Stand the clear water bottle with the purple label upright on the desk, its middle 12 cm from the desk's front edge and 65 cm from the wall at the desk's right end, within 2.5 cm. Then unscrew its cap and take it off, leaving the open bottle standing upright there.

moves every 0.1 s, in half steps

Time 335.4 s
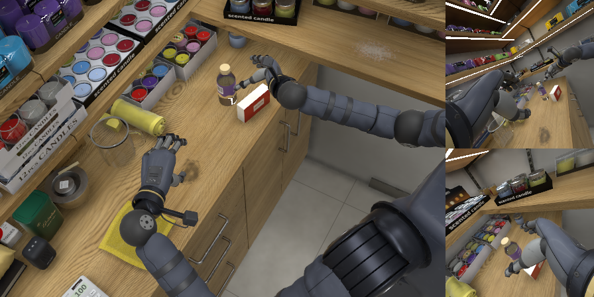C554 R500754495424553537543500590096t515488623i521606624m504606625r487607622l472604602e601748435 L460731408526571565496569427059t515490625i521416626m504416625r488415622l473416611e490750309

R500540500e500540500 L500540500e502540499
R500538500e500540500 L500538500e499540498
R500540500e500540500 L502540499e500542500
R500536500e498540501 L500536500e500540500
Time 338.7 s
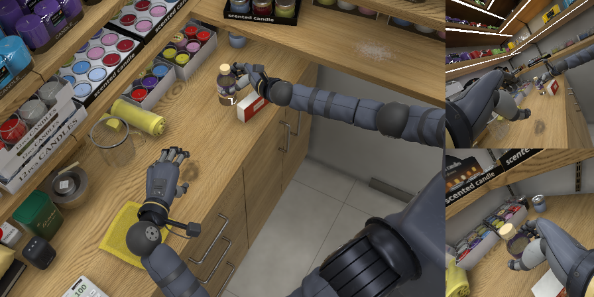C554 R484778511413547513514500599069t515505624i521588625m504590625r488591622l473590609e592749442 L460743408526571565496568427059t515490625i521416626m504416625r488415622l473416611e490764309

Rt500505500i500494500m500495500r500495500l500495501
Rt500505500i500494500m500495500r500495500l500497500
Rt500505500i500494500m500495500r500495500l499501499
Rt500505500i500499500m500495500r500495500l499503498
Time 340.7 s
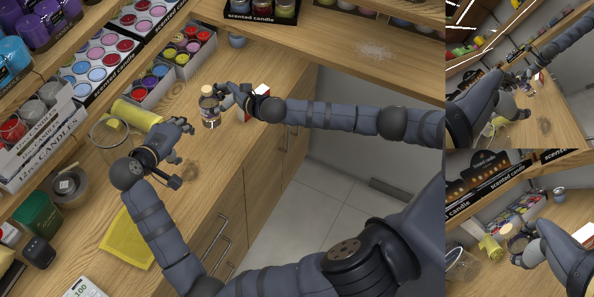C554 R470769480412547498498500600047t515517624i520578625m504580625r487578621l473587609e593750441 L458743428523590538459544420059t515490625i521416626m504416625r488415622l473416611e473748332

R461498409498486501500e482472508 L500502547483518515500
R462502411500486500500e478468506 L500504547483518515500
R463508413500486500500e472470500 L501506546484518516500
R467516420500488500500e471474494 L501508546486520515500
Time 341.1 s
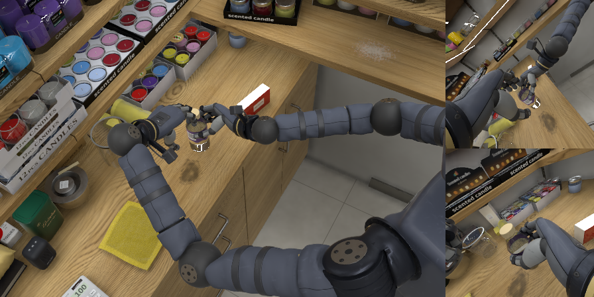C554 R463770462412547490489500599047t515517624i520578625m504580625r487578621l473587609e587744442 L458744437517595524446530422059t515490625i521416626m504416625r488415622l473416611e471738348

R472522433500490500500e471484487 L500512544486520515500
R479528452500492500500e479498480 L499516542484518516500
R486528469500492500500 L500520539484518516500
R495526484 L502522536486518515500
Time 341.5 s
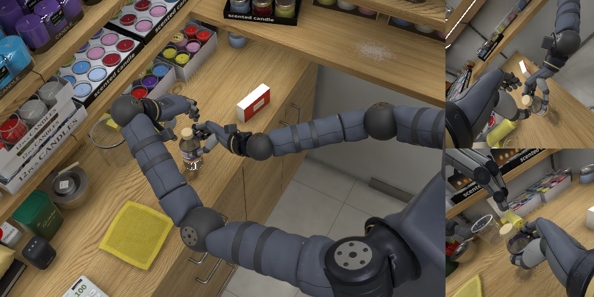C554 R457777450413547484482500598047t515517624i520578625m504580625r487578621l473587609e583743438 L457749447508599509430512429059t515490625i521416626m504416625r488415622l473416611e473728363

R500520496500498500500 L503526528486518515500
R502508499500498500500 L501528518486516513500
L501522509492512510500
L501512502
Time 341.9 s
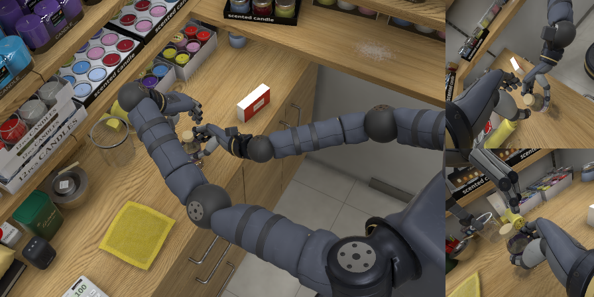C554 R458778450413547483481500598047t515517624i521578625m504580625r487578621l473587609e583744437 L457754450501600501423501436059t515490625i521415626m504416625r488415622l473416611e477722372

L500504500498500501500
Rt500526494l500499500
hold
L500508500t500496500i500504500m500505500r500505500l499500499
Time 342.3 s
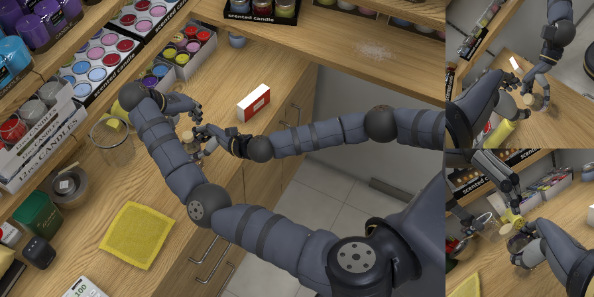C554 R458778450413547483481500598047t515517624i521578625m504580625r487578621l473586609e583744437 L457754450500600500423500436059t515490625i521416626m504416625r488415622l473416611e477722373

L499526498l499505499
L499538498t500496500i500504500m500505500r500505500l499504498
L500540500t500496500i500505500m500505500r500505500
L501530502t500496500i500505500
